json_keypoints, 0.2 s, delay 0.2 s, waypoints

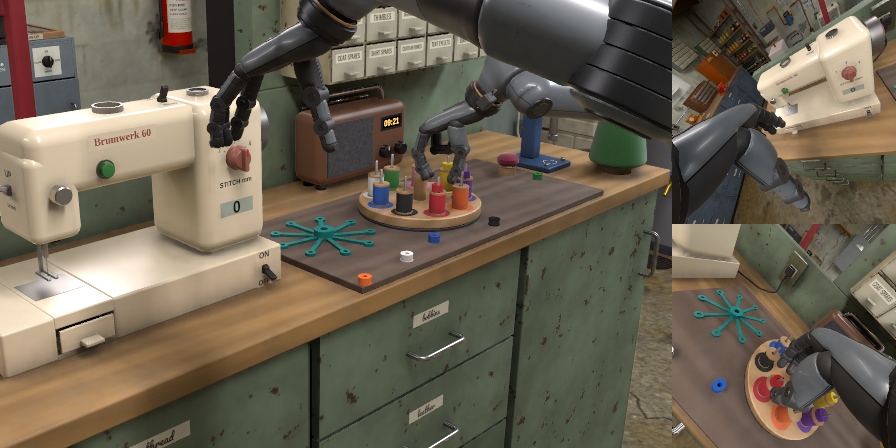R 565 -190 110, 2 0 -100, 100 -2 2, 29, tips 17 24 123, 26 70 124, 6 70 124, -13 40 66. L 529 355 295, 0 0 -100, -98 -21 0, 96, tips 17 13 122, 29 -106 123, 6 -107 125, -18 -107 121. Camera -10 1158 538, 47 -82 -34, -86 -50 1
{"right": {"points": [561.8, -189.7, 229.8, 539.9, -189.7, 109.2, 589.2, -190.5, 110.4], "thumb": [16.9, 23.9, 123.2], "index": [25.6, 70.0, 124.4], "middle": [5.6, 69.6, 124.0], "ring": [-13.1, 39.8, 65.9]}, "left": {"points": [528.2, 355.2, 415.2, 471.9, 343.3, 295.0, 585.3, 367.5, 295.5], "thumb": [16.9, 12.6, 122.0], "index": [29.1, -106.0, 123.5], "middle": [5.6, -106.9, 124.6], "ring": [-18.0, -107.0, 121.0]}}

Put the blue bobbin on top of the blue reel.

{"right": {"points": [544.1, -141.7, 208.5, 522.0, -142.9, 87.9, 571.8, -141.0, 89.1], "thumb": [16.8, 23.8, 123.2], "index": [26.1, 69.3, 124.4], "ring": [-13.3, 40.1, 65.4]}, "left": {"points": [527.9, 354.2, 415.2, 471.6, 343.5, 294.8, 585.2, 366.6, 295.5]}}
